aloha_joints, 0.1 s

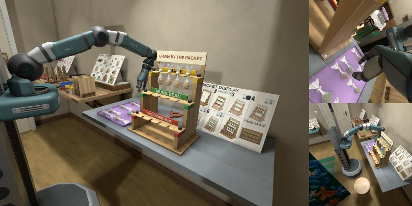R joints -5 59 51 99 156, 635 47 196, 8 25 -96, -90 -40 -17, 19, tips 15 23 124, 15 71 126, 6 43 74. Torso joints 599. Base. Camera 142 -822 446, 54 78 -33, 83 -56 4
[-0.081, 1.031, 0.884, 1.730, 2.724, 0.20, 0.015, 0.023, 0.124, 0.015, 0.071, 0.126, 0.006, 0.043, 0.074, 0.599, 0.000, 0.000, 0.000]

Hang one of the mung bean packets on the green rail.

[-0.077, 1.143, 0.868, 1.752, 2.802, 0.20, 0.015, 0.023, 0.124, 0.015, 0.071, 0.125, 0.006, 0.043, 0.073, 0.599, 0.000, 0.000, 0.000]
